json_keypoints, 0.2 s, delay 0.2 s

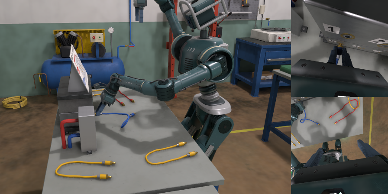R 345 -230 1368, 0 0 -100, 0 -100 0, 110. L 634 70 919, 53 0 -85, 1 -100 1, 16. Base. Camera 689 1404 1517, -21 -91 -36, -97 23 1
{"right": {"points": [345.0, -230.3, 1488.4, 345.4, -165.2, 1368.4, 345.2, -295.2, 1368.4]}, "left": {"points": [570.8, 70.2, 1020.7, 634.0, 51.9, 918.7, 633.8, 87.9, 918.5]}, "base": [0.0, 0.0, 0.000]}

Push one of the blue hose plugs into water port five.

{"right": {"points": [346.9, -230.6, 1487.8, 347.1, -165.5, 1367.8, 346.9, -295.5, 1367.8]}, "left": {"points": [588.4, 70.0, 1019.2, 652.7, 55.2, 917.9, 652.6, 83.4, 917.7]}, "base": [-0.1, 0.1, 0.000]}
